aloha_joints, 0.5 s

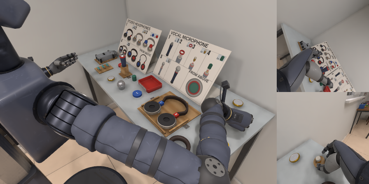R joints 29 74 -44 95 -159 60 -41, 575 -571 52, 66 4 -75, 5 -100 0, 25, tips 15 19 125, 15 75 126, 6 43 75, -10 40 66, -21 39 60. L joints -28 17 35 131 97 -32 38, 419 330 202, 61 -78 16, -79 -62 2, 96, tips 15 12 123, 21 -106 124, 4 -106 125, -13 -107 122, -28 -104 102. Torso joints 642. Base. Camera -62 -545 637, 60 50 -62, 58 -81 -9
[-0.490, 0.291, 0.618, 2.284, 1.692, -0.556, 0.663, 1.00, 0.015, 0.012, 0.123, 0.021, -0.106, 0.124, 0.004, -0.106, 0.125, -0.013, -0.107, 0.122, -0.028, -0.104, 0.102, 0.509, 1.295, -0.766, 1.654, -2.784, 1.045, -0.723, 0.26, 0.015, 0.019, 0.125, 0.015, 0.075, 0.126, 0.006, 0.043, 0.075, -0.010, 0.040, 0.066, -0.021, 0.039, 0.060, 0.642, 0.000, 0.000, 0.000]

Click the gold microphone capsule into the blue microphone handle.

[-0.489, 0.291, 0.618, 2.283, 1.692, -0.556, 0.662, 1.00, 0.015, 0.012, 0.123, 0.021, -0.106, 0.124, 0.004, -0.106, 0.125, -0.013, -0.107, 0.122, -0.028, -0.104, 0.102, 0.531, 1.217, -0.776, 1.573, -2.825, 1.028, -0.745, 0.26, 0.015, 0.019, 0.124, 0.015, 0.075, 0.126, 0.006, 0.043, 0.074, -0.010, 0.040, 0.066, -0.021, 0.039, 0.060, 0.642, 0.000, 0.000, 0.000]
